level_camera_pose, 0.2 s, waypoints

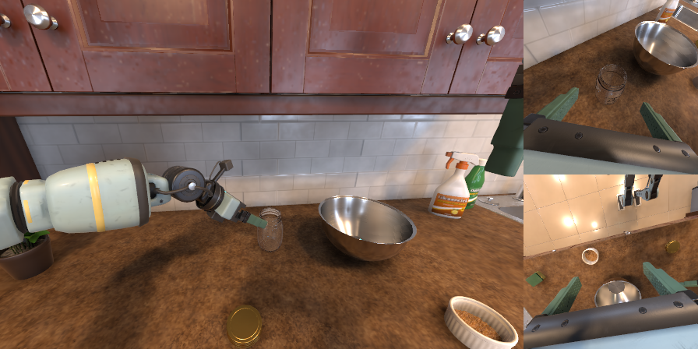R 309 55 191, 0 100 0, -99 0 -10, 110. L -36 283 455, 61 64 46, 62 -2 -79, 110. Camera 1345, 0 34 94, 100 0 0
R577514298500600500401500490110 L491571364561564546562498421110

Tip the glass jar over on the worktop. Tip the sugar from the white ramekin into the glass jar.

R577514298500600500400500490110 L491571364561564546561499421110
